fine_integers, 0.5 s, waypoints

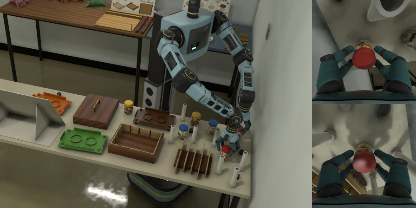R 531 -217 61, 0 1 -100, 100 2 0, 44, tips 19 -30 131, 19 31 131, -19 31 131, -19 -31 131. L 482 -13 60, 0 0 -100, -96 -28 0, 45, tips 19 31 131, 19 -31 131, -19 -31 131, -19 31 131. Base. Camera 1088 -1544 1247, -51 65 -56, 74 66 9
53130,-21706,6109,-22012,-22354,-57,4445,1857,-2993,13081,1857,3072,13099,-1857,3072,13099,-1857,-3068,13100,48185,-1269,5987,-25128,18838,19,4515,1857,3056,13080,1857,-3079,13085,-1857,-3078,13085,-1857,3077,13085,0,0,0

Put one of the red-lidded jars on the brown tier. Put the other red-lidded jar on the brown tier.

53181,-21650,5855,-22020,-22369,-76,2186,1858,-1678,12807,1857,1282,12724,-1857,1206,12726,-1857,-1249,12720,48220,-1223,5812,-25138,18812,-36,2022,1859,1334,12710,1857,-719,12514,-1857,-727,12515,-1857,676,12509,0,0,2
